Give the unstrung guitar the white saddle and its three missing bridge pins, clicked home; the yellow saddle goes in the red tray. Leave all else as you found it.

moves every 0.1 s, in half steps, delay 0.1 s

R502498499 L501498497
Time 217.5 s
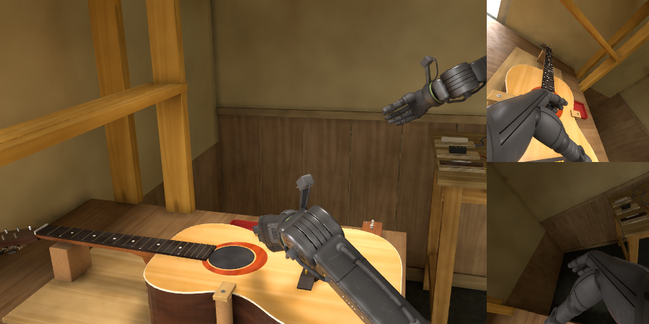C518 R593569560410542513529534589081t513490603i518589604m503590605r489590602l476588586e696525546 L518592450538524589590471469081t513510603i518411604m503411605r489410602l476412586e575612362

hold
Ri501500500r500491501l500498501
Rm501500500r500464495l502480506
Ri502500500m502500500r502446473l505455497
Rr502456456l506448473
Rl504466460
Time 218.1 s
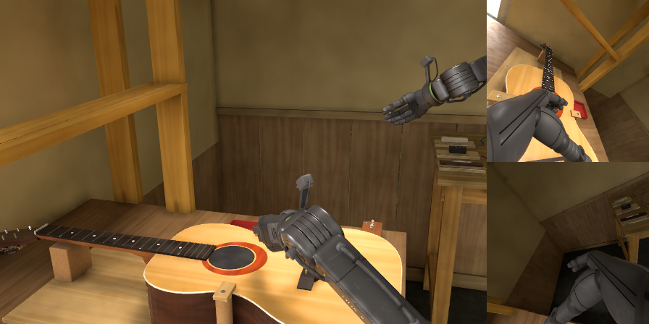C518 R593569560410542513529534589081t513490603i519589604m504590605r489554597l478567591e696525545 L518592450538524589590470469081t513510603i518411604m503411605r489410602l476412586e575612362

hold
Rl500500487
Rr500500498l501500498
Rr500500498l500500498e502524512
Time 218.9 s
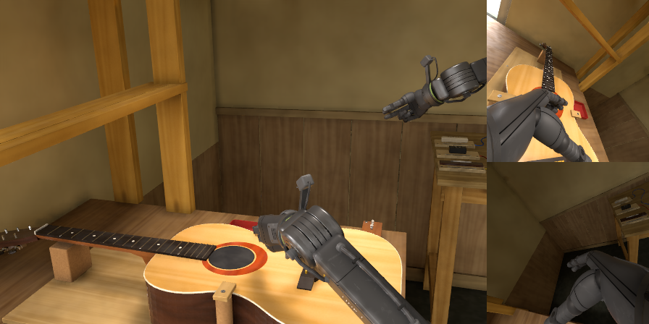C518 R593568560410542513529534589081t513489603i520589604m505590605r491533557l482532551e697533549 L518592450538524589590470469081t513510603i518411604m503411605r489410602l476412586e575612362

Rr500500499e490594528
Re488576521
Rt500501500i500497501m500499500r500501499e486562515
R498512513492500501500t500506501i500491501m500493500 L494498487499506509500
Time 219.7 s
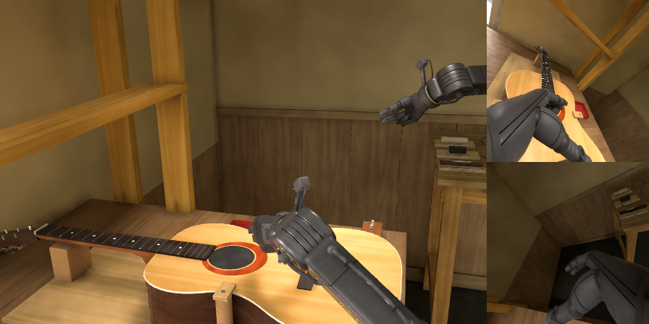C518 R591574564410543508529544585065t513500605i520576606m505579605r491534556l482532550e697551554 L516592446543529586590478463081t513510603i518411604m503411605r489410602l476412586e573610361

R434574479467476496500t500513500i500489500m500488500 L468494453492530534500e469450483
R426566459471470495500t500513500i500489500m500488500 L468494452490530535500e468442479
R423554443477468495500t500511500i500488500m500488500 L469494449490528535500e469438481
R420544429482466495500t500510500i500487500m500488500 L469494449490528535500e470438484
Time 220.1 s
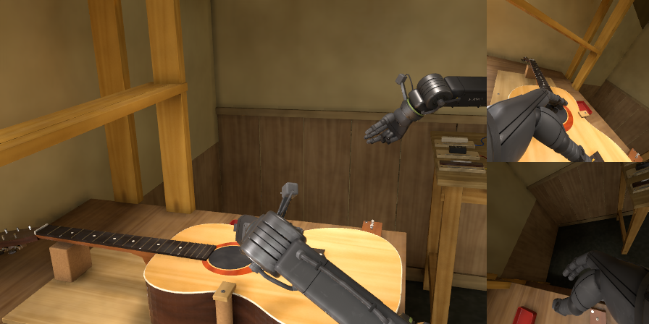C518 R581587562411545487520561577036t513515605i520563606m505565605r491534556l482532550e689562558 L510592438550543575585494447081t513510603i518411604m503410605r489410602l476412586e568602359

R420536421486464496500t500510500i500494500m500489500 L470494451492528534500e470438491
R420530414490462495500t500503500i500495500m500494500e403572498 L470498451492530534500e472440497
R423522409494460496500t500503500m500496500e403550493 L470504453492528534500e471442501
R425516404497460497500t500503499i500496499m500498499e407528492 L474516458491524530500e478454505
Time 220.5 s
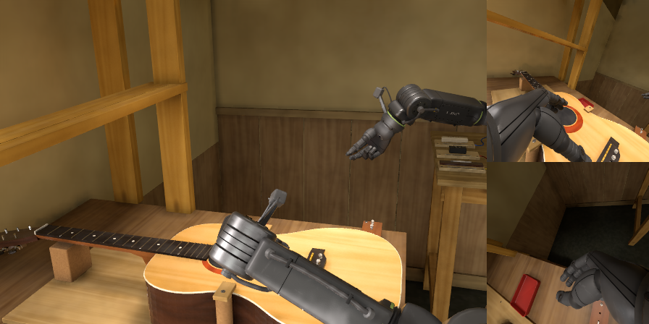C518 R567594548418545464506568573014t513526605i520552606m505551606r491534556l482532550e673577559 L504592430552558563574507433081t513510603i518411604m503410605r489410602l476412586e563591357

R428512401499460498500t500501500i500499500m500499500e409512491 L481526468493518523500e485468507
R433508397501460497500t500502500e408502490 L491532478494512514500e491482505
R437504396503460497500e409494485 L496528489e495492504
R441502395506458498500e408492481 L501518496e497496503
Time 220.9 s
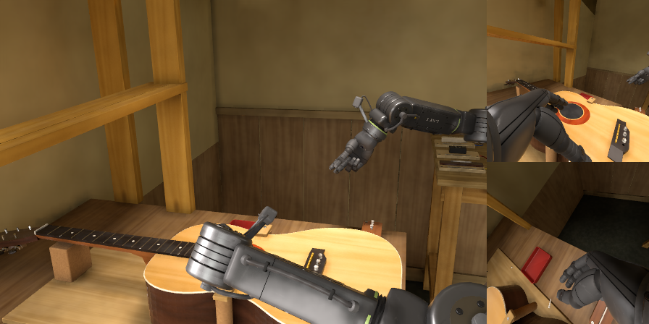C518 R553597531431547445489568572010t513527604i520550606m505550605r491534556l482532550e657581557 L500596423550568554563515424081t513510603i518411604m503410605r489410602l476412586e561585357

R445500394508458498500e410492476 L502508499501500502500
R451498394512460498500
R458496396512460498500e414484469
R463496398515460500500e419468469
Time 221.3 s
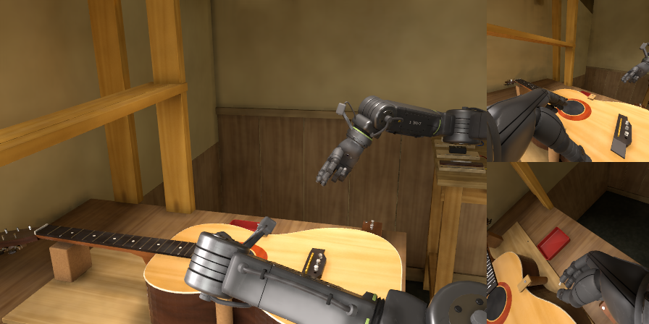C518 R543598512447551432472566570009t513528605i520550606m505550606r491534556l482532550e641580554 L500599423549569553562515423081t513510603i518411604m503410605r489410602l476412586e561585357

R466496400517460501500e423460468
R471498402519462500500e428460466
R474498407519462500500e428468458
R480498412521464500500e434462458
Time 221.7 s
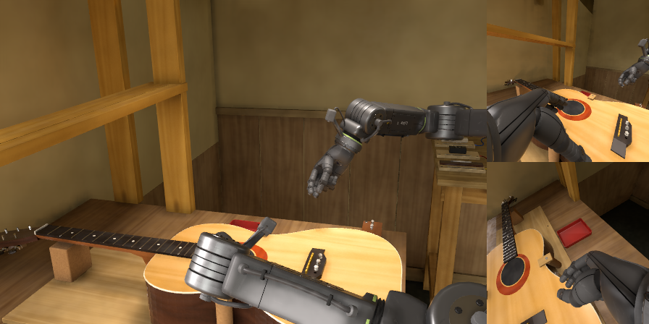C518 R538598496463557427458560568009t513528605i520550606m505550606r491534556l482532550e627574548 L500599423549569554562516423081t513510603i518411604m503410605r489410602l476412586e561585357

R484500417521464502500e437464455
R488502422523466501500e444468455
R489502426523466501500e444468451
R490504430526468502500e448460449 Le499500504
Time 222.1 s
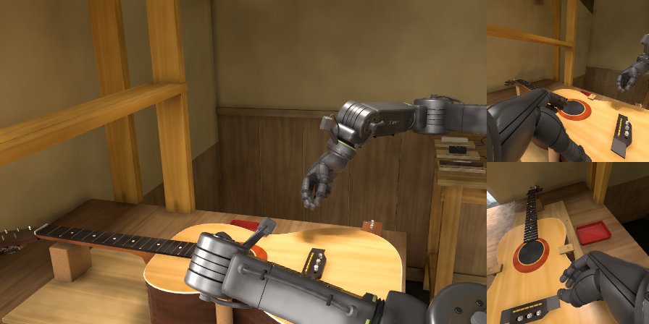C518 R534598478482568429441550563009t513528605i520550606m505550606r491534556l482532550e616567541 L500599423549569554562516423081t513510603i518411604m503410605r489410602l476412586e561585356

R493504431528468502500e452462450
R494506437528468503500e456466447
R496508440530468503500e456468443
R496508447531470505500e461464443
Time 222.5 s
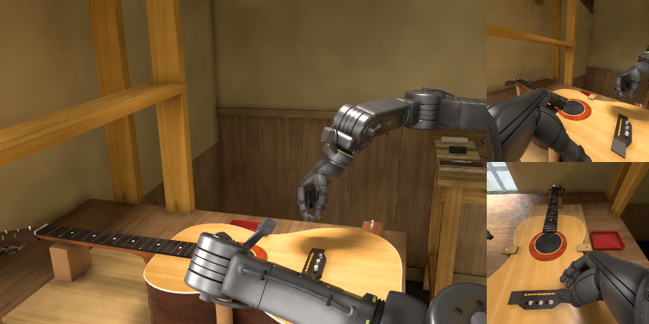C518 R532599468493578437430541559009t513528605i520550606m505550606r491534556l482532550e607561532 L500599422549569554562516423081t513510603i518411604m503410605r489410602l476412586e561585356

R495508451531472505500e465464444
R496510455531472505500
R497510459533474504500
R497510465533474504500
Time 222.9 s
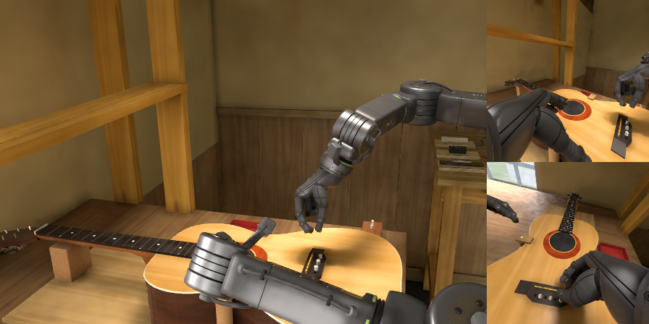C518 R531602458503589455418528550009t513528605i520550606m505550606r491534556l482532550e601555522 L500599422549568554562516423081t513510603i518411604m503410605r489410602l476412586e561585356

R497510470535476504500e474500445
R495510472535476505500e477502447
R494512475535478505500e482496449
R493512479535478505500
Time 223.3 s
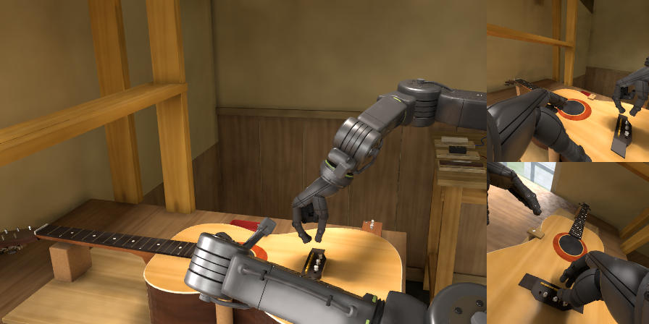C518 R530604453506596472411518543009t513528605i520550606m505550606r491534556l482532550e597553513 L500599422549568554562516423081t513510603i518411604m503410605r489410602l476412586e561585356

R494512481535478505500
R494508487527484506500
hold
hold
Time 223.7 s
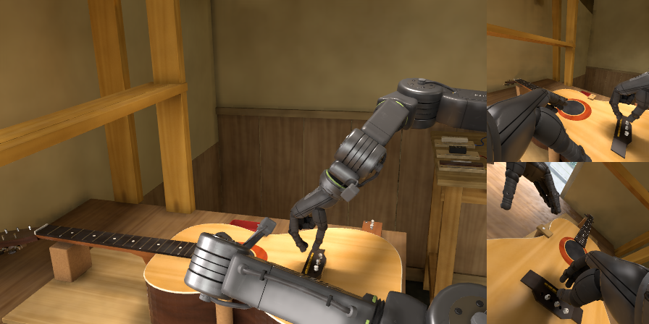C518 R528607449505600496405506532009t513528605i520550606m505550606r491534556l482532550e594551505 L500599422549568554562516423081t513510603i518411604m503410605r489410602l476412586e561585356

hold
hold
R504498501
hold
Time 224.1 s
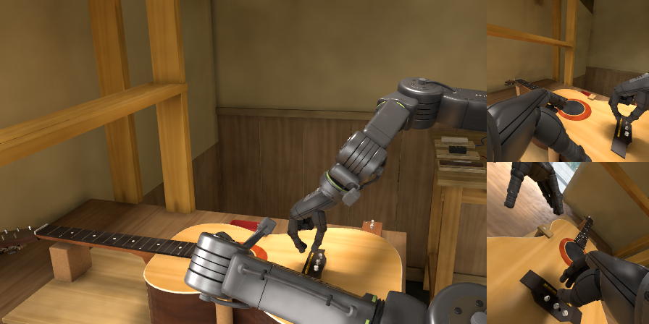C518 R528607449504600498405505531009t513528605i520550606m505550606r491534556l482532550e594551504 L500599423549568554562516423081t513510603i518411604m503410605r489410602l476412586e561585357

hold
L506496500
hold
hold
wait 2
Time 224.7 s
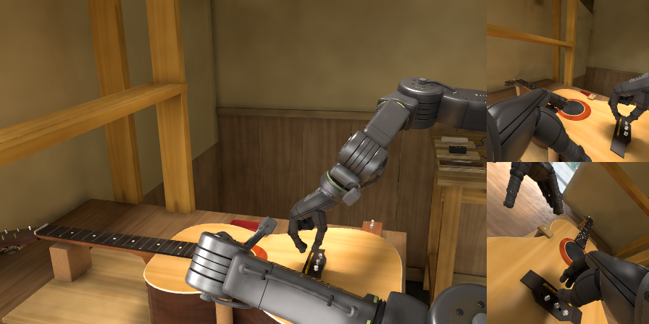C518 R528607449504600498405505531009t513528605i520550606m505550606r491534556l482532550e594551504 L500599422549568554562515423081t513510603i518411604m503410605r489410602l476412586e561585356

hold
L505498503
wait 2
R503502501
R503512503
R504524507502498499500
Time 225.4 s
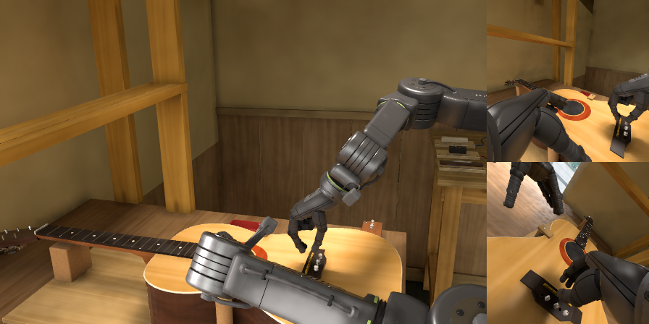C518 R528607449504600498405505531009t513528605i520550606m505550606r491534556l482532550e594551504 L500599423549568554562516423081t513510603i518411604m503410605r489410602l476412586e561585356

R507534508
R507536508e501510502
R504532507e499506498
R504524507501500502500
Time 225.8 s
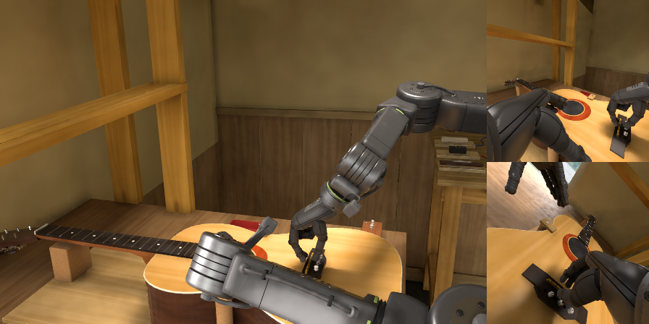C518 R528613450505600499405505530009t513528605i520550606m505550606r491534556l482532550e594553504 L500599423549568554562515423081t513510603i518411604m503410605r489410602l476412586e561585356

R504516505
R503510503
hold
hold
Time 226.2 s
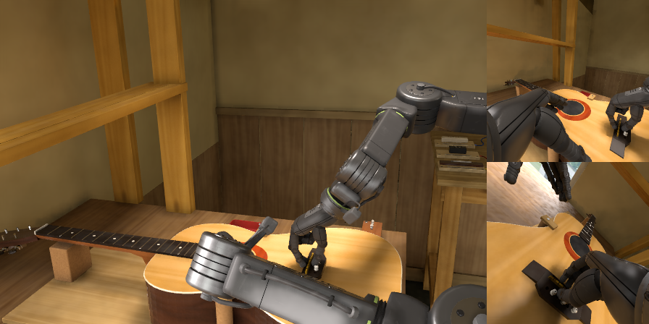C518 R528616451504600499405504530009t513528605i520550606m505549605r491534556l482532550e594554504 L500598422549568554562516423081t513510603i518411604m503410605r489410602l476412586e561585356

Rt500503500i500496499m500498500
Rt500505500i500493499m500496500
hold
Rt500506499i500499499m500496500
R504504501t500507499i499500499m500495500
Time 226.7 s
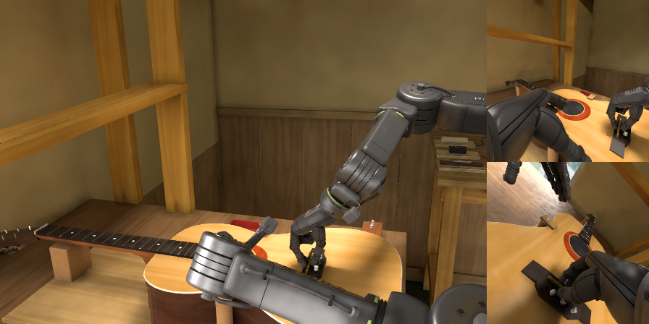C518 R528616451504600499405504530004t513531605i521548606m505546605r491534556l482532550e594554504 L500599423549568554562516423081t513510603i518411604m503410605r489410602l476412586e561585356

Rt500506498i499495498m500499499
Rt501510496i498492498m500498498r500500498l501500498
Rt501511496i498491498m500497498
Rt500507497i499494498m500497498r500500497
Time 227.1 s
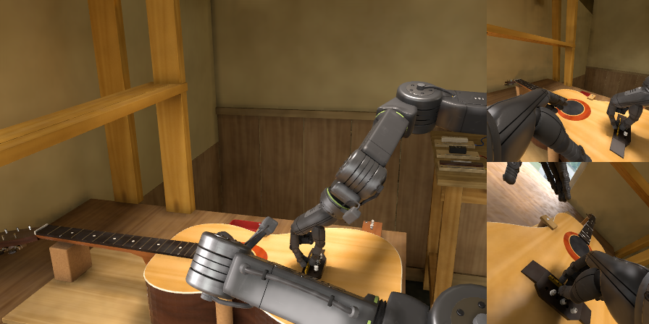C518 R528616451504600499405504530000t513534604i520548606m505546605r491534555l482532549e594554504 L500599423549568554562516423081t513510603i518411604m503410605r489410602l476412586e561585356

Rt500506498l501500498
Rr500500498
R506498500
R506490500r500500498l500501499
R506480500
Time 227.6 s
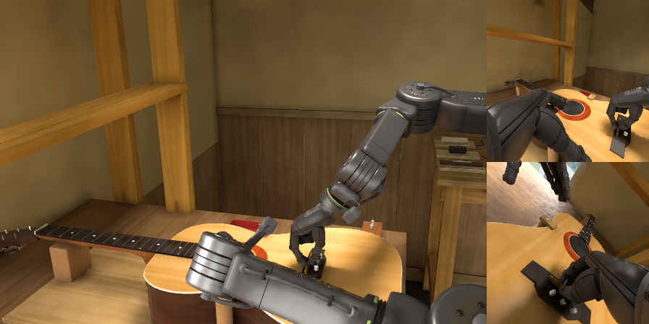C518 R528616451504600499405504530000t513534604i521548606m506546605r492534552l483532547e594554505 L500599423549568554562516423081t513510603i518411604m503410605r489410602l476412586e561585356

R504474501t501507497i499495499m499496498r500501498l500501498e501480496
R504480501t501509497m499495498r500501498e500482494
hold
R503496501r500501498l500501498
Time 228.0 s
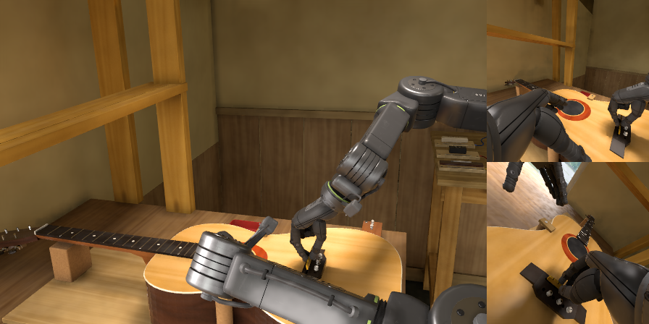C518 R529612451504600499405504530000t513534604i520546606m505546605r492535550l482534545e594551504 L500598422549568554562516423081t513510603i518411604m503410605r489410602l476412586e561585356

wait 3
Rr500501499
R504498501
R505496503
hold
